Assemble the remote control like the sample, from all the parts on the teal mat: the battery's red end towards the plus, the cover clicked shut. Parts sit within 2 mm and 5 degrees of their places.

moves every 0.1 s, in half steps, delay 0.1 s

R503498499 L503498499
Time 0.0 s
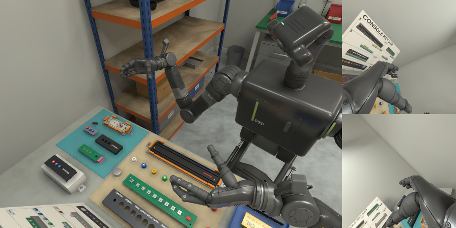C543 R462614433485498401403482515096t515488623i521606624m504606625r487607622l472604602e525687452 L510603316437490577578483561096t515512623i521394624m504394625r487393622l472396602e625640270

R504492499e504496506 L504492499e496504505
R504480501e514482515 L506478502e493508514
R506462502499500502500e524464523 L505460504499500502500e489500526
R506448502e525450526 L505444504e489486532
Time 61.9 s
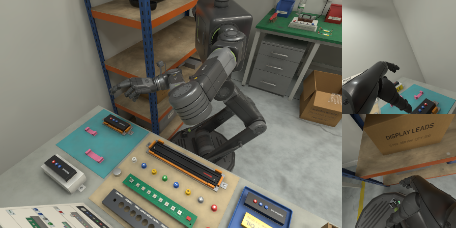C543 R529750546471566431450551570096t515488623i521606624m504606625r487607622l472604602e598642553 L449631418426567494559569541096t515512623i524394624m506394625r490460566l478461559e511592358

hold
hold
hold
hold
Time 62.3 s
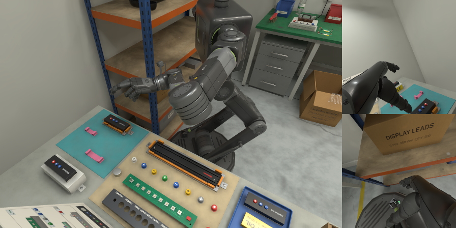C543 R529750546471566431450551570096t515488623i521606624m504606625r487607622l472604602e598642553 L449631418426567494559569541096t515512623i524394624m506394625r490460566l478461559e511592358

done
